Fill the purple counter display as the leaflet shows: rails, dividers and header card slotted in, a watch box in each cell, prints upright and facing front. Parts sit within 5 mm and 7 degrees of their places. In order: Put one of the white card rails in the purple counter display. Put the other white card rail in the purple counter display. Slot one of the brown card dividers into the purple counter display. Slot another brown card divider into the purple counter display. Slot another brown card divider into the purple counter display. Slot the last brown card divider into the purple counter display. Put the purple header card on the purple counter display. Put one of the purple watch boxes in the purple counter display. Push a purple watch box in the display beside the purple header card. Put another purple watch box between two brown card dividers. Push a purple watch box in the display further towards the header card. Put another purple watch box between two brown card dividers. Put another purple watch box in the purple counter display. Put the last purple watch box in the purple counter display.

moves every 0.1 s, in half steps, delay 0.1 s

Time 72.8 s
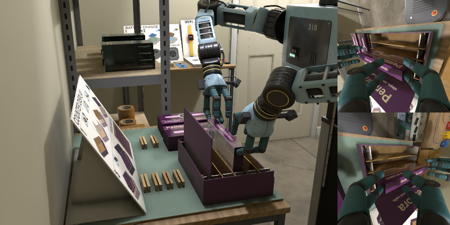C519 R541592498508579439521439424037t519473631i519527631m481527631r481469632e545521603 L550592454481579558513561422038t519527631i519473631m481473631r481531632e624530382

R485462497499498502500r500508499 L484462502500502502500r500492499
R471480492499498504500 L469480497501502504500r500492498
R454494488499498504500r500509499 L453494493499502506500r500491498
R445498486497500505500r500509498 L444498491499500506500
R443500485497500507500r500510498 L442500491499500506500
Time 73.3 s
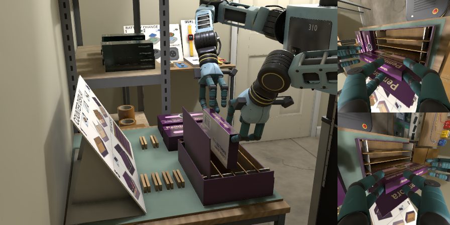C519 R536585497507579439522439424037t519473631i519527631m481527631r481470632e546520603 L546585453480579558512561422038t519527631i519473631m481473631r481529631e621528382

R447500486497500507500 L449498492499500506500r500491499
R465498490r500510498 L464498494
R480498494r500511498 L479498499
R493498497 Lr500490498
Lr500490498
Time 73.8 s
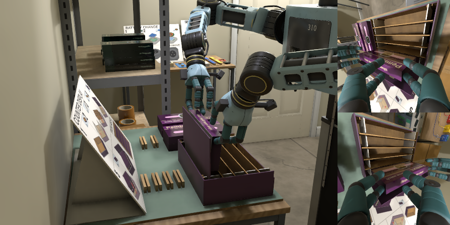C519 R525585495504579439524440424037t519473631i519527631m481527631r481471631e543521600 L535585451478579558510561421038t519527631i519473631m481473631r481529631e614527384

Rr500511498 Lr500489498
L501498504
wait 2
R501500496r500511499 L499498502r500489498
R499502494498498499500 L496500501500502498500
R499506494 L496504501
